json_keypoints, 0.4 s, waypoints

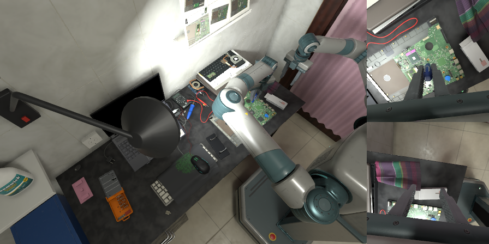R 497 -347 147, 0 0 -100, -100 1 0, 60. L 550 -135 115, 0 0 -100, -39 -92 0, 19. Base. Camera 252 577 1131, 39 -27 -88, -65 -76 -5
{"right": {"points": [496.9, -347.2, 267.4, 536.7, -347.7, 147.3, 456.6, -346.9, 147.5]}, "left": {"points": [550.3, -134.6, 235.3, 542.4, -152.8, 115.3, 557.7, -116.8, 115.2]}, "base": [0.0, 0.0, 0.000]}

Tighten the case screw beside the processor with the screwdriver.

{"right": {"points": [497.1, -347.3, 267.3, 536.9, -347.8, 147.3, 456.8, -347.0, 147.4]}, "left": {"points": [548.3, -136.8, 233.2, 537.9, -138.1, 113.2, 557.7, -135.1, 113.2]}}
